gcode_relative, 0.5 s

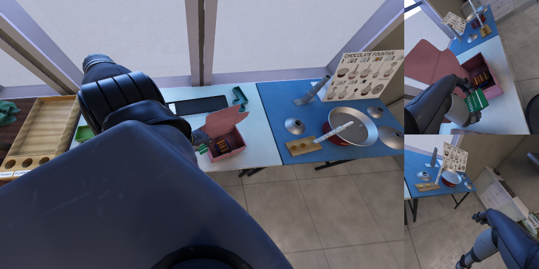R 377 -440 423, 0 0 -100, 100 0 0, 96, tips 15 -12 123, 21 106 124, 4 106 125, -13 107 122, -28 104 102. L 234 254 142, 0 1 -100, -100 9 1, 41, tips 15 -18 125, 24 -74 125, 6 -75 125, -10 -43 56, -22 -42 50. Base. Head 54 64. Camera 86 49 807, 26 35 -90, 81 -59 0

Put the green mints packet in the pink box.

T2 G91 G1 X112.7 Y-28.5 Z0.8 A0.0 B0.1 C-4.2 S26.5
